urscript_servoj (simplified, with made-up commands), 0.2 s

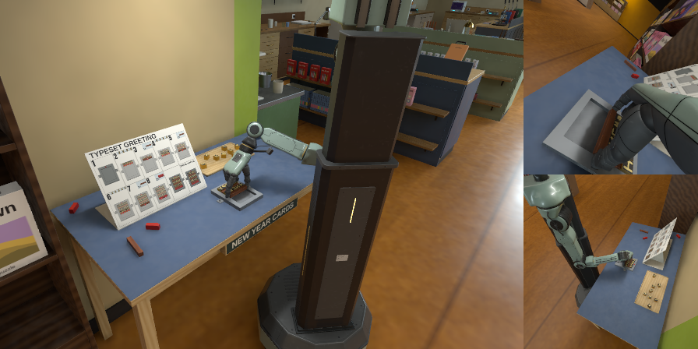R joints -66 -5 111 33 -88 -60, 121 394 36, -1 0 -100, -65 76 1, 67, tips 20 -2 149, 20 114 150, 8 54 76, -13 51 67. Torso joints 721. Base. Camera -1082 460 835, 85 -12 -51, -11 -99 4
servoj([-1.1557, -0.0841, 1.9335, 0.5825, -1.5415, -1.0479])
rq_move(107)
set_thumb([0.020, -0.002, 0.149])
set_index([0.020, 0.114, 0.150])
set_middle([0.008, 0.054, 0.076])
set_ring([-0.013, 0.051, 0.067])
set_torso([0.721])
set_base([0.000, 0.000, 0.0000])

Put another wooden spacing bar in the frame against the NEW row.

rq_move(105)
set_thumb([0.020, -0.003, 0.149])
set_index([0.021, 0.113, 0.150])
set_ring([-0.013, 0.051, 0.068])
set_base([0.000, 0.000, -0.0002])
